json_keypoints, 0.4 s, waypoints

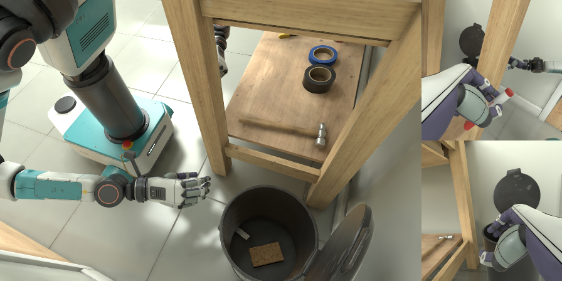R 464 -179 412, 43 70 -57, 89 -21 41, 38, tips 15 21 122, 21 74 123, 4 74 123, -12 75 119, -27 74 107. L 322 140 424, -38 -78 -50, -82 54 -22, 11, tips 17 -31 121, 24 -57 122, 6 -57 122, -8 -28 65, -17 -31 57. Camera 674 -380 1018, -32 44 -84, 91 40 -13
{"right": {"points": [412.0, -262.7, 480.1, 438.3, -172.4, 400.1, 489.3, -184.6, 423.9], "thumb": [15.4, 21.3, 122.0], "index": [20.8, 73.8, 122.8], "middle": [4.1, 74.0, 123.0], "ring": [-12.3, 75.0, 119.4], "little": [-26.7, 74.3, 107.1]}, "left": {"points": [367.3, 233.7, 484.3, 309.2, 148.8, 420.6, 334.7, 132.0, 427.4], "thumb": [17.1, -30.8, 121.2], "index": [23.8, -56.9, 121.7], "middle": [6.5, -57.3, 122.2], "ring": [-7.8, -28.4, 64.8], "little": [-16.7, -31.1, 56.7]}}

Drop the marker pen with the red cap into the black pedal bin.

{"right": {"points": [302.6, -245.5, 449.5, 300.6, -129.1, 408.7, 355.9, -137.7, 421.7], "thumb": [15.5, 21.5, 121.9], "index": [20.7, 73.9, 122.8], "middle": [4.1, 73.8, 123.1], "ring": [-12.4, 75.0, 119.4], "little": [-26.6, 74.1, 107.1]}, "left": {"points": [299.5, 188.5, 478.9, 266.3, 75.8, 452.2, 285.6, 71.3, 454.8], "thumb": [19.4, -47.1, 115.1], "index": [22.6, -49.2, 119.8], "middle": [5.9, -51.0, 119.4], "ring": [-8.0, -28.4, 63.2], "little": [-16.2, -31.2, 57.5]}}
